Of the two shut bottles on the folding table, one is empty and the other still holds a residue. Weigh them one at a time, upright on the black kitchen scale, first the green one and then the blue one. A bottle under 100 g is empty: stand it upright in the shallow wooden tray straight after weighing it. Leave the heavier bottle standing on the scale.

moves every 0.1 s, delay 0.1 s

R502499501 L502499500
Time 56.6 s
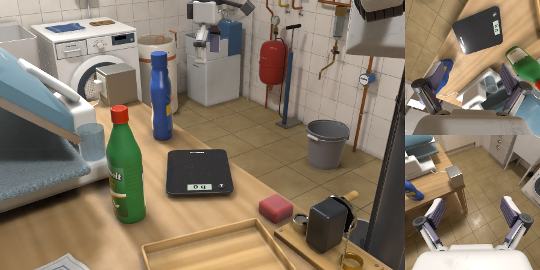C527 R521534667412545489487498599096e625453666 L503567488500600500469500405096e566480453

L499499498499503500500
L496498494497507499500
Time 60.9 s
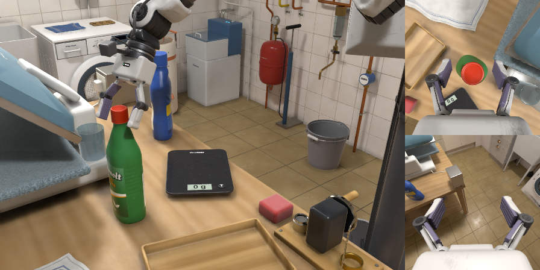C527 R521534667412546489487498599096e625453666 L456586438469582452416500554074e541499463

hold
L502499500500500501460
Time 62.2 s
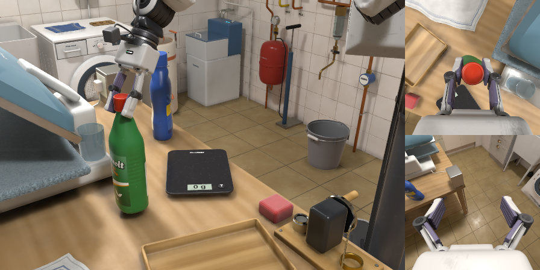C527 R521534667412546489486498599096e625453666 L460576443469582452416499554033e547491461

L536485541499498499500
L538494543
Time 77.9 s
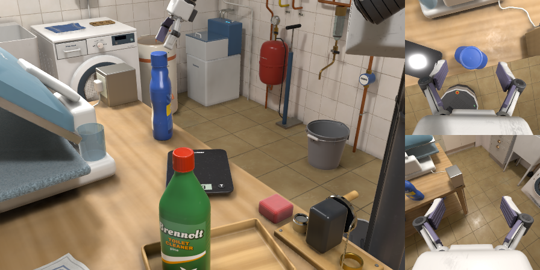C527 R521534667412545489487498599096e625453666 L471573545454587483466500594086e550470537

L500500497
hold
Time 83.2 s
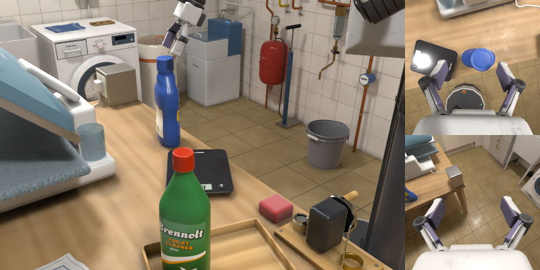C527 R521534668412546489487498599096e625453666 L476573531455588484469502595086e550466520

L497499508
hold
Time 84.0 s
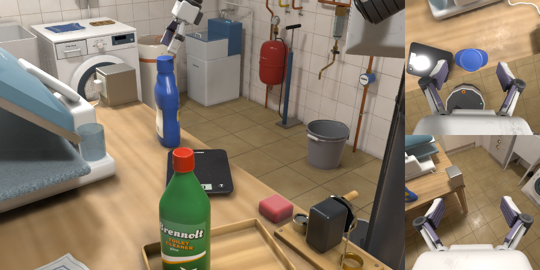C527 R521534667412545489486498599096e625453666 L475573533455588486471501596086e550466522

hold
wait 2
L499507498
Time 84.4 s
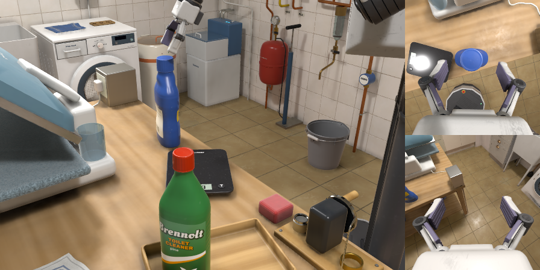C527 R521534667412545489486498599096e625453666 L475573533455588486471501596086e550466522

L496516497
L494525496
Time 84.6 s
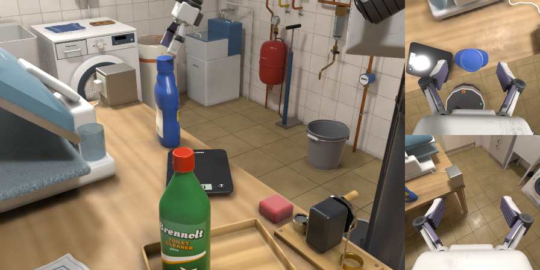C527 R521534667412545489487498599096e625453666 L475575532455588486471501596086e549467522

L493529495
L494525495
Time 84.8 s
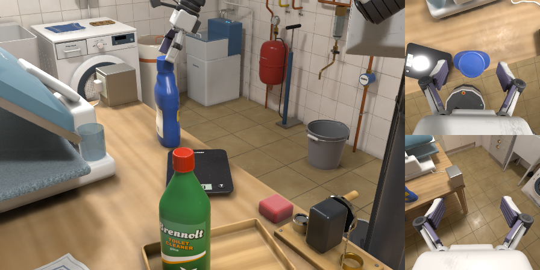C527 R521534667412546489487498599096e625453666 L473582531455588486471501596086e544472522

L497517497
L500507498
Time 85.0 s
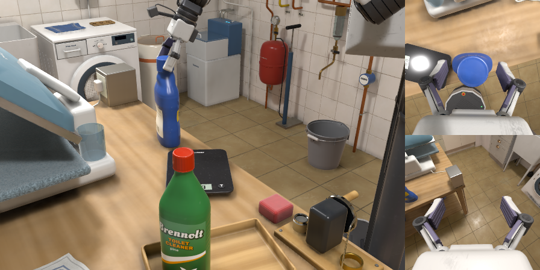C527 R521534667412546489486498599096e625453666 L471586531455588486471501596086e541475522

L502501499
hold
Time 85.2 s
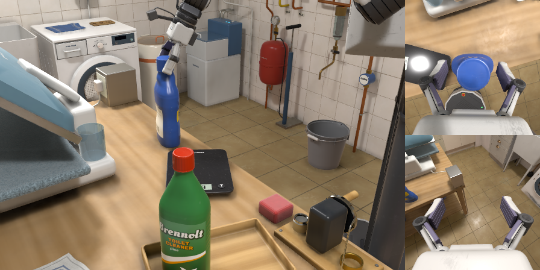C527 R521534667412546489487498599096e625453666 L471587531455588486471501596086e541475522

hold
hold
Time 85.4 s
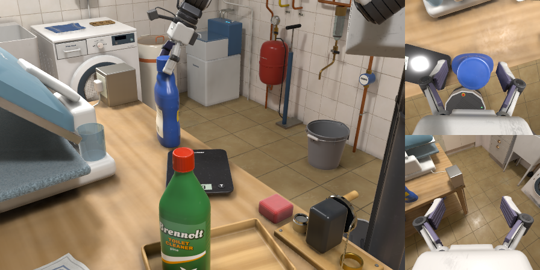C527 R521534667412545489487498599096e625453666 L471586531455588486471501596086e541475522

hold
L501500499501500500460
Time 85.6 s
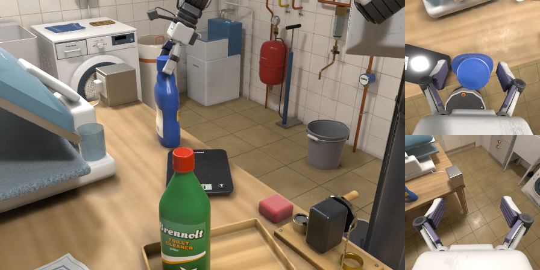C527 R521534667412546489487498599096e625453666 L471586531455588486471501596086e541475522

L501500499501500500460
L502499499500500500460
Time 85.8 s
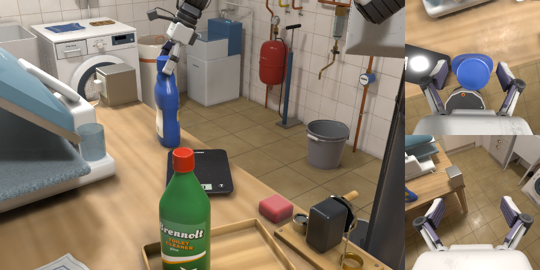C527 R521534667412546489487498599096e625453666 L471587531455588486471500596082e541475521

L502499500500500500468
hold
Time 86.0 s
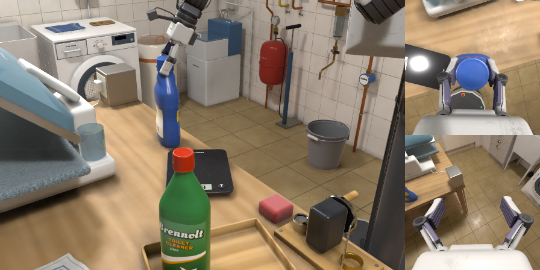C527 R521534667412545489487498599096e625453666 L471586531455588486471500596048e541475521

hold
L501499499
L502492498
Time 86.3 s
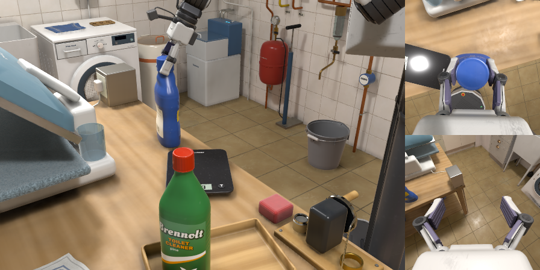C527 R521534667412545489487498599096e625453666 L471586531455588486471500596048e541475522

L504482495
L509472485500497501500
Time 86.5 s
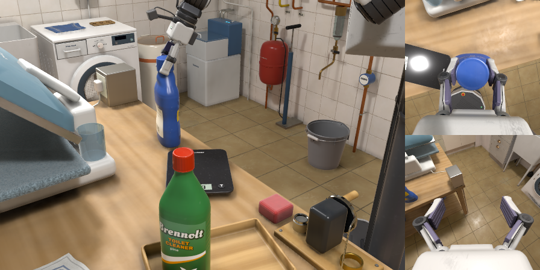C527 R521534667412546489487498599096e625453666 L471586531455588486471500596048e541475521

L515467475500493500500
L522471462499490500500
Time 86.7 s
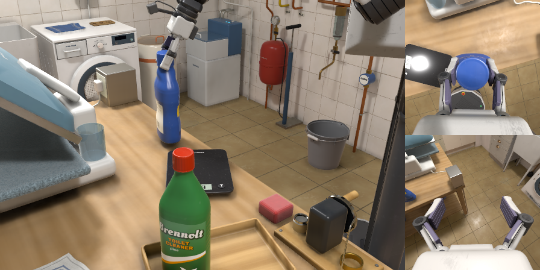C527 R521534667412546489486498599096e625453666 L473579527455588485469500595048e546468514

L526481454499489500500
L527492449499489500500
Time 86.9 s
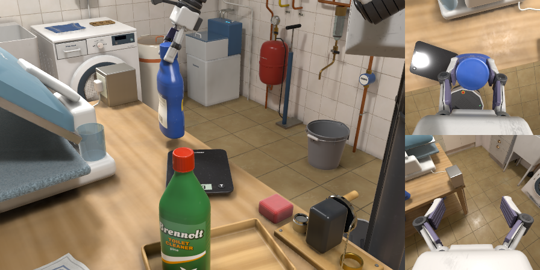C527 R521534667412545489486498599096e625453666 L476574521456588483464500593048e549467510

L527498448500489499500
L527503448499489499500
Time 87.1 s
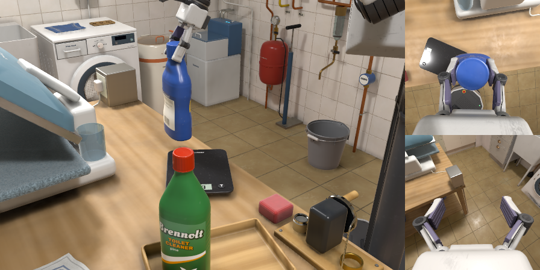C527 R522534667412545488486498599096e625453666 L482572511457588480457500590048e552465497

L527506450499489500500
L523510458499490500500
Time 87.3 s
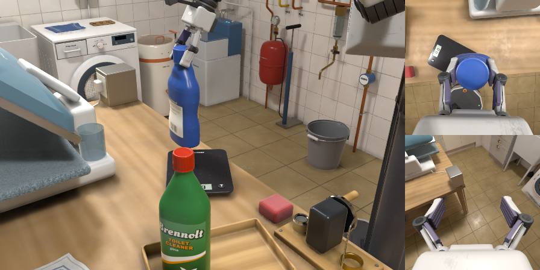C527 R521534667412545488486498599096e625453666 L487573500459588477451500587048e555468482

L519512468499492500500
L513512479499494500500
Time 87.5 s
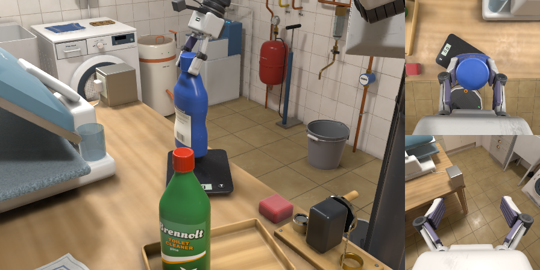C527 R521534667412545488486498599096e625453666 L492575491460588474445499584048e558473468

L508510489499496500500
L504505496
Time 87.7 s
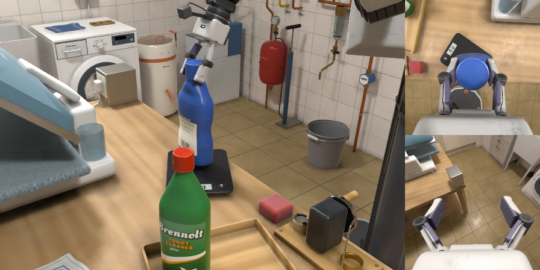C527 R521534667412545489486498599096e625453666 L495578486461588472441499581048e559479460

hold
hold
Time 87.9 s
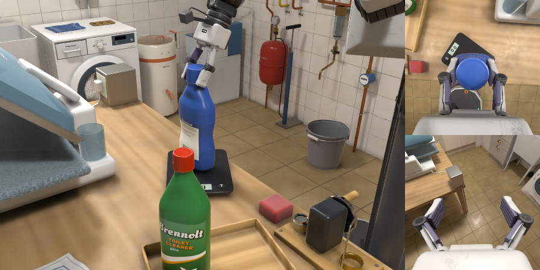C527 R521534667412546489486498599096e625453666 L495579485462588471440500580048e559479459

hold
L502499500
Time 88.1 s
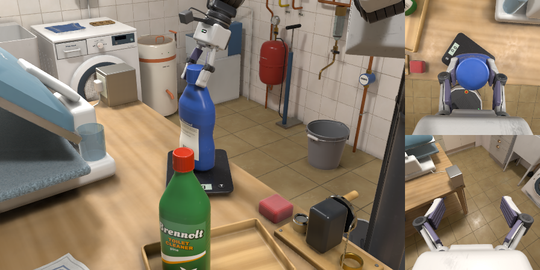C527 R521534667412546489487498599096e625453666 L495579485462588471440500580048e559480459

hold
hold
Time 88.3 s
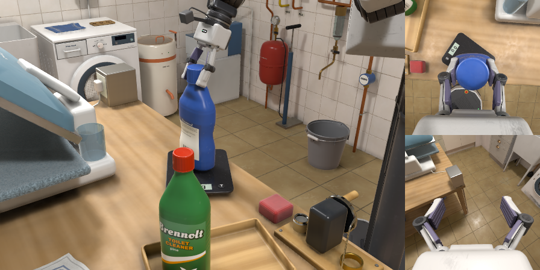C527 R521534667412546489487498599096e625453666 L495579485462588471440500580048e559480459

hold
hold
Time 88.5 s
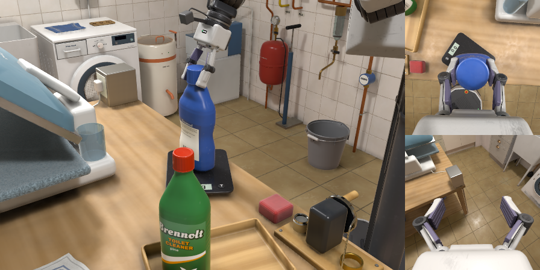C527 R521534667412546489487498599096e625453666 L495579485462588471440500580048e559480459

L502501500
L502505500
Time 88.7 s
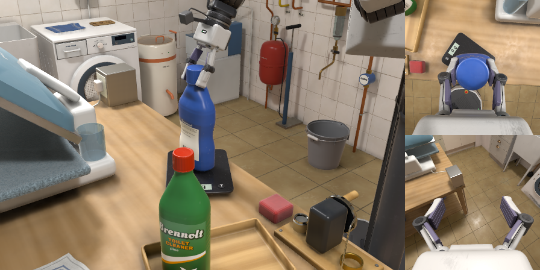C527 R521534667412546489486498599096e625453666 L495579485462588471440500580048e559480459

L502506500
L502505501
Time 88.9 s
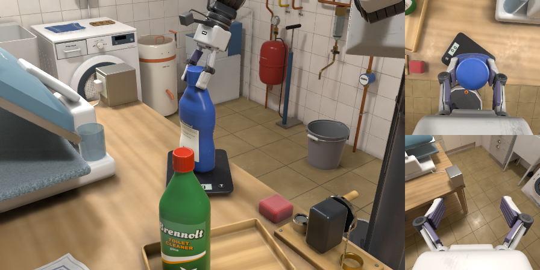C527 R521534667412546489487498599096e625453666 L495581485462588471440500580048e557481459

L502502501
hold
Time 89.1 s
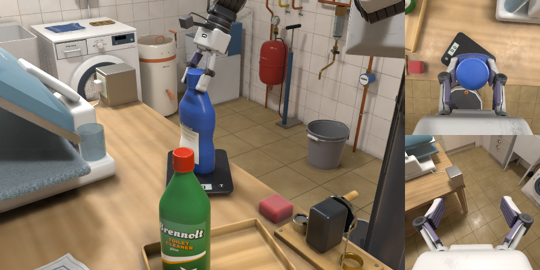C527 R521534667412546489487498599096e625453666 L495582485462588471440500580048e557481460

hold
hold
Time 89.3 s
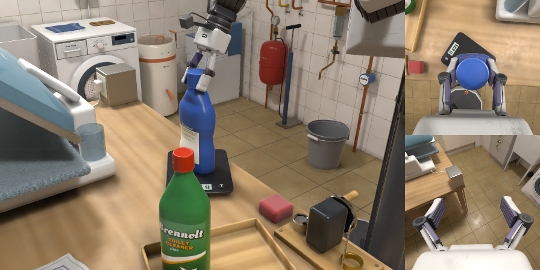C527 R521534667412545489487498599096e625453666 L495582485462588471440500580048e557481460

L501499500500500500500
hold
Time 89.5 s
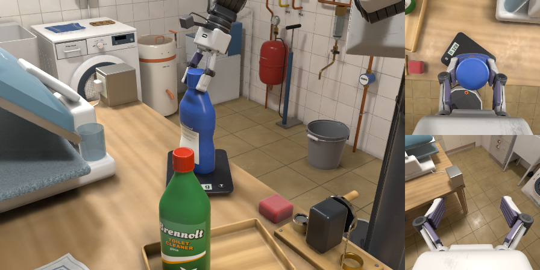C527 R521534667412545489487498599096e625453666 L495582485462588471440500580048e557481460

hold
hold
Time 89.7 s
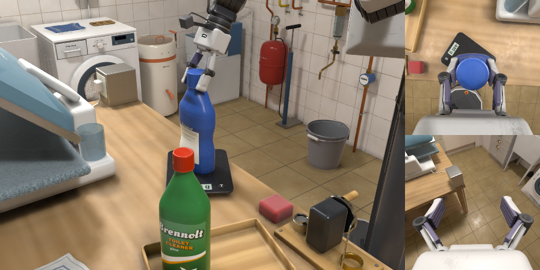C527 R521534667412546489487498599096e625453666 L495582485462588471440501580048e557481460

L502498500
hold
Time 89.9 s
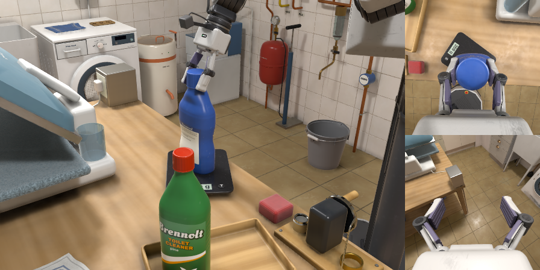C527 R521534667412546489487498599096e625453666 L495582485462588471440501580048e557481460

hold
hold
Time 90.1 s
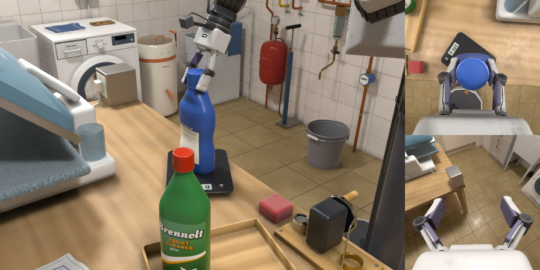C527 R521534667412546489487498599096e625453666 L495582485462588471440500580048e557481460

L502498501500500500540
L501499501500500500540
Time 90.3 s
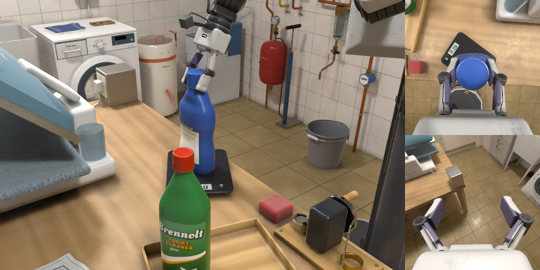C527 R521534667412546489487498599096e625453666 L495582485462588471440500580048e557481460

L501499501500500500540
L502499500500500500526
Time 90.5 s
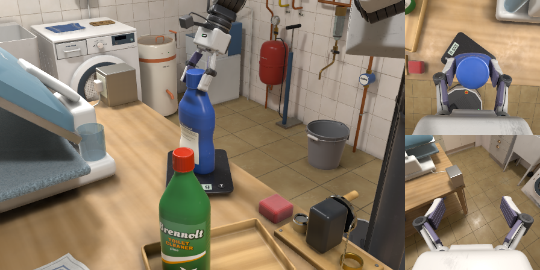C527 R521534667412546489487498599096e625453666 L495582485462588471440500580082e557481460

L502499500
hold
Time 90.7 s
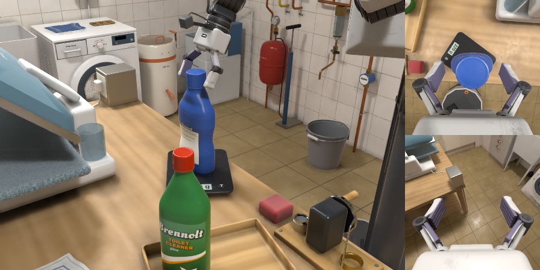C527 R521534667412546489487498599096e625453666 L495582485462588471440501580096e557481460

hold
L503495501
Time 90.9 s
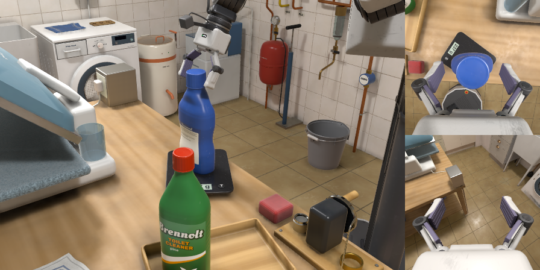C527 R521534667412546489487498599096e625453666 L495582485462588471440500580096e557481460

L505489503
L509477506
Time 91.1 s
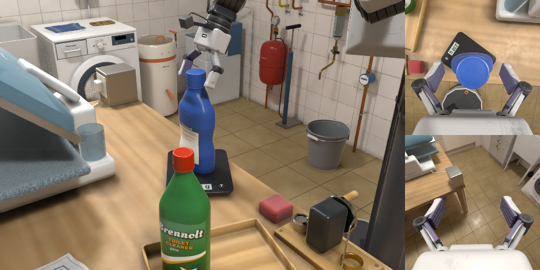C527 R521534667412546489487498599096e625453666 L495581485462588471440500580096e558480460

L513465508
L515459510
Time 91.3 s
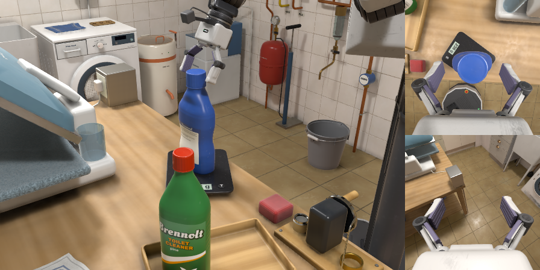C527 R521534667412546489487498599096e625453666 L497576487462588471440500580096e562476460

L514461509
L511469508
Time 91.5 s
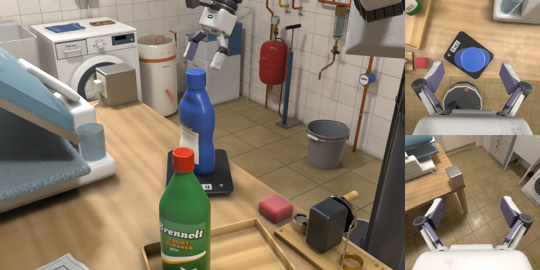C527 R521534667412545489487498599096e625453666 L500567489462588471440500580096e568471461

L507479505
L504489503
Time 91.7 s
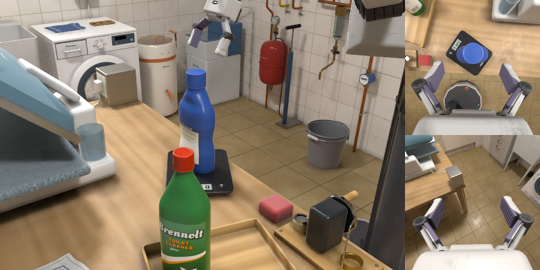C527 R521534667412545489487498599096e625453666 L502562490462588471440500580096e570469462

L502495501
hold
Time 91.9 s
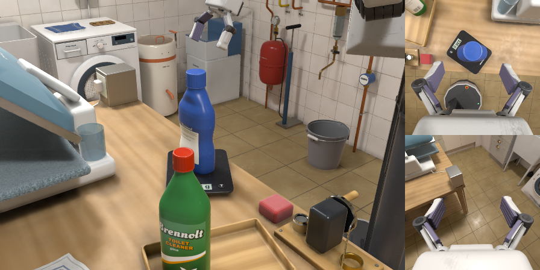C527 R521534667412546489486498599096e625453666 L502560491462588471440501580096e572467464

hold
hold
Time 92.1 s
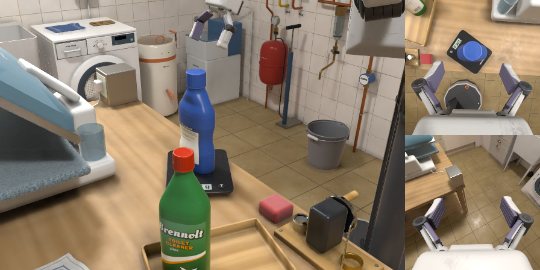C527 R521534667412546489486498599096e625453666 L502560491462588471440501580096e572467464

hold
hold
L501499501
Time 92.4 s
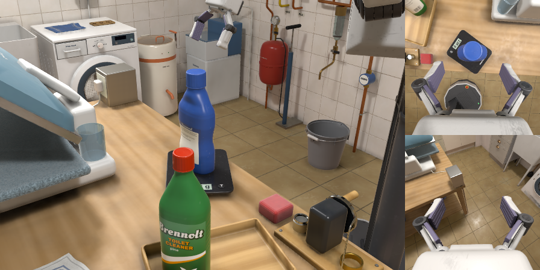C527 R521534667412546489487498599096e625453666 L502560491462588471440500580096e572467463

hold
hold
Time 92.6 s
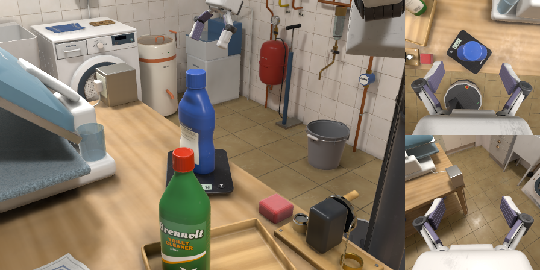C527 R521534667412546489487498599096e625453666 L502560491462588471440501580096e572467464

hold
hold
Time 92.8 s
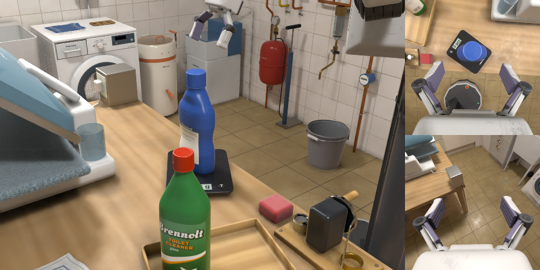C527 R521534667412546489487498599096e625453666 L502560491462588471440501580096e572466464

hold
hold
